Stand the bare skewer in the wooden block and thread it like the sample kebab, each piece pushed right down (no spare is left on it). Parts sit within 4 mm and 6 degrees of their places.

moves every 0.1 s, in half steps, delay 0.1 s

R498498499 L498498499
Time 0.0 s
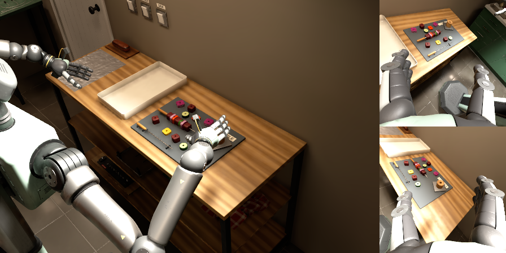C541 R492727507508542590595468506126t500425645i523574647m500574647r477574647e446732391 L360725603582556484498476403126t500576645i523426647m500426647r477426647e248646569

Li500498499r500498499
Li500490495r500490495
Li500486493r500486493
Li500480489r500480489
Li500484491r500484491
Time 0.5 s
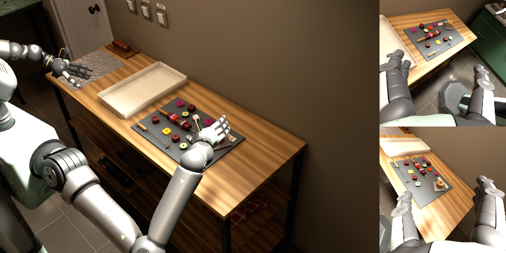C541 R492727507508542590595468506126t500425645i523574647m500574647r477574647e446732391 L360725603582556484498476403126t500576645i523416642m500426647r477416642e248646569

Li500487491r500487491
Li500491492r500491492
hold
hold
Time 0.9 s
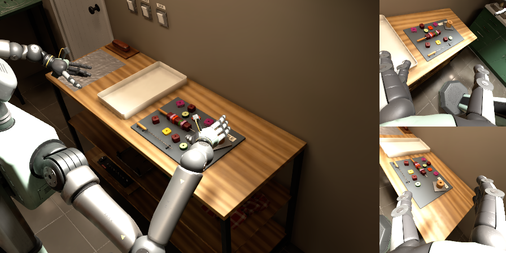C541 R492727507508542590595468506126t500425645i523574647m500574647r477574647e446732391 L360725603582556484498476403126t500576645i523400632m500426647r477400632e248645569

B501497500
Li500499500r500499500 B503490500
B505480500
B508470500
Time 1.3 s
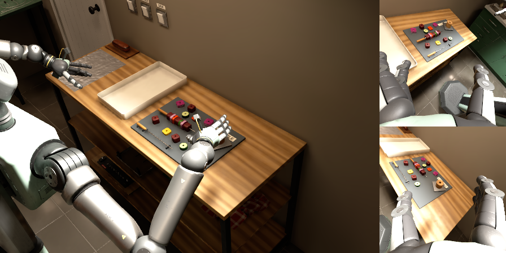C541 R494726506508542590594468506126t500425645i523574647m500574647r477574647e448732390 L361725602582555484498475403126t500576645i523397628m500426647r477397628e250645568

B511462500
B513454500
B514447500
B515442500
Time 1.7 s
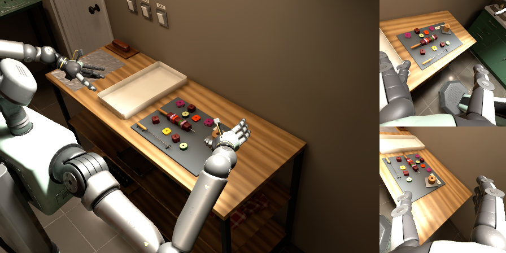C541 R512727499508542590595468506126t500425645i523574647m500574647r477574647e463732384 L379725595582556484498475403126t500576645i523397629m500426647r477397629e266645562

B517438500
L500498496 B517436500
B517436500
B518435500
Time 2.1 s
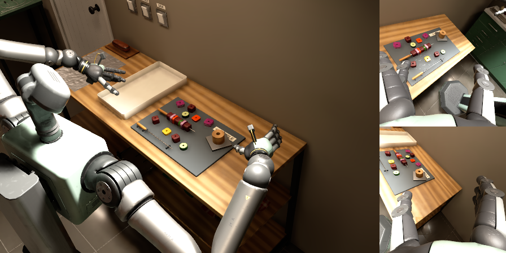C541 R538727489508542590595468506126t500425645i523574647m500574647r477574647e489732374 L406725585582556484498476403126t500576645i523398629m500426647r477398629e291646552

B518437500
B516441500
B514448500
B512454500
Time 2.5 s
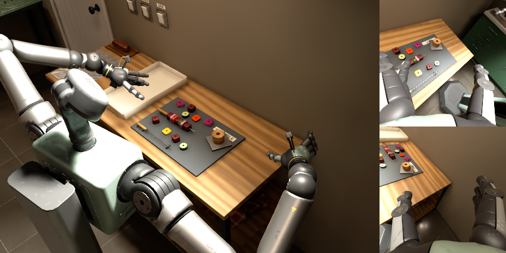C541 R565728478508542590595468506126t500425645i523574647m500574647r477574647e515732363 L432725574581556484498476403126t500576645i523398629m500426647r477398629e317646541

B511461501
B508471501
B506479500
B503490499
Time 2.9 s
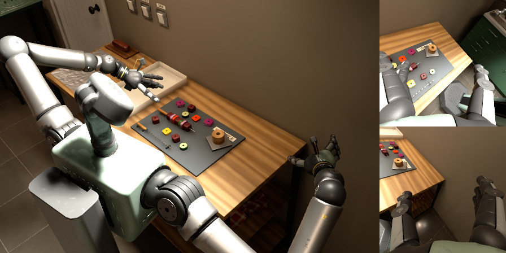C541 R579727472508542591595468506126t500425645i523574647m500574647r477574647e532732357 L447725568582556485498476403126t500576645i523398629m500426647r477398629e334646534

hold
hold
hold
hold
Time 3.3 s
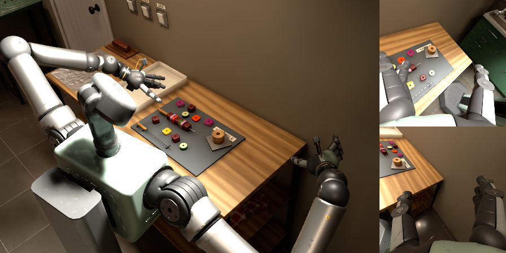C541 R580727472508542590594468506126t500425645i523574647m500574647r477574647e535732355 L447725568582555484498476403126t500576645i523398629m500426647r477398629e336646533

hold
hold
hold
hold
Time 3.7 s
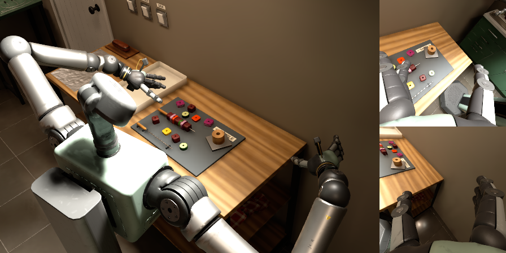C541 R581727472508542590595468506126t500425645i523574647m500574647r477574647e535732355 L448725568582556484498476403126t500576645i523398629m500426647r477398629e337646533

hold
hold
L498498499t500497500m500504500
L498496499t500493500m500507500
Lt500490500m500510500
